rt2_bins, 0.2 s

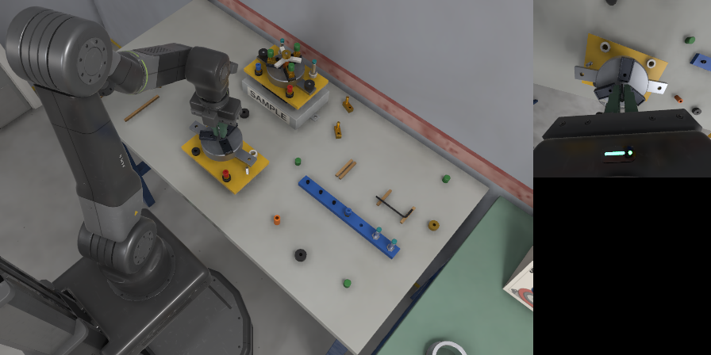R 415 82 154, 0 0 -100, 41 -91 0, 7. Base. Camera 34 -464 1068, 35 35 -87, 69 -72 -1

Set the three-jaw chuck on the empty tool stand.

0 128 128 124 128 128 121 254 128 128 128
